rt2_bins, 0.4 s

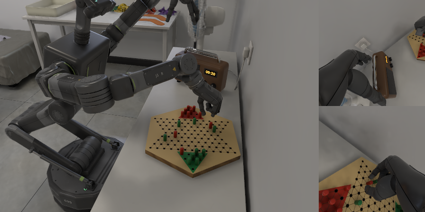R 692 -131 75, -1 0 -100, 100 8 -1, 8, tips 15 30 124, 15 63 126, 7 44 71, -10 40 63, -21 39 56. L 512 138 330, 0 0 -100, -100 0 0, 96, tips 15 12 123, 21 -106 124, 4 -106 125, -13 -107 122, -28 -104 102. Base. Camera 734 -895 625, -24 78 -57, 96 29 0

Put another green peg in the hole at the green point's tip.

0 149 105 123 128 128 128 233 128 128 128 128 128 128 128 128 129 128 129 129 127 128 130 128 128 128 128 128 128 0 128 128 128 128 128 128 128 128 128 128 128 128 128 128 128 128 128 128
